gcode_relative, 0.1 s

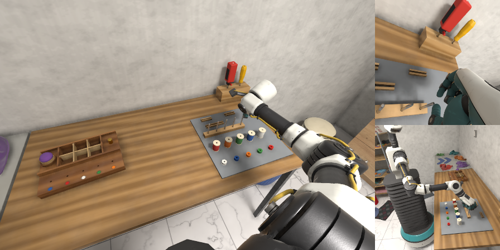R 425 -670 894, 0 0 -100, 69 -73 0, 6, tips 17 32 106, 18 62 108, 6 43 74, -10 40 66, -21 39 60. Base. Head -37 43. Camera 74 -56 1452, 56 -44 -70, -60 -80 2

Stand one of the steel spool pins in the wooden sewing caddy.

G91 G1 X-0.3 Y0.3 Z-6.9 A0.0 B0.0 C0.0 S5.9
